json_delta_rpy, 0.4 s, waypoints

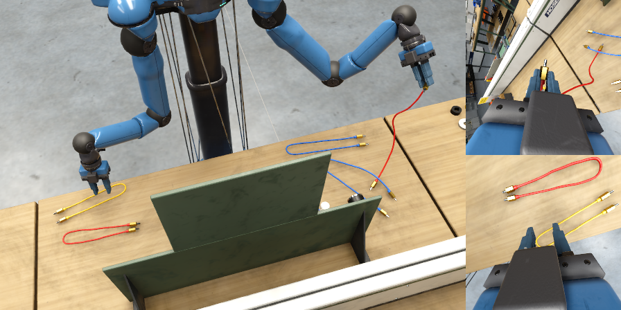R 297 -490 133, 25 -4 -97, -17 -98 0, 38. L 390 659 436, 75 16 -64, -50 -49 -71, 16. Base. Camera 1206 -141 1473, -57 10 -82, 24 97 -6

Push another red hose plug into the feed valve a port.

{"right": {"position": {"x": 0.2, "y": -0.3, "z": -0.2}}, "left": {"position": {"x": -7.4, "y": 12.0, "z": 7.9}, "rotation": {"roll": 0.1, "pitch": -1.0, "yaw": 2.0}, "grip": 0.00}}
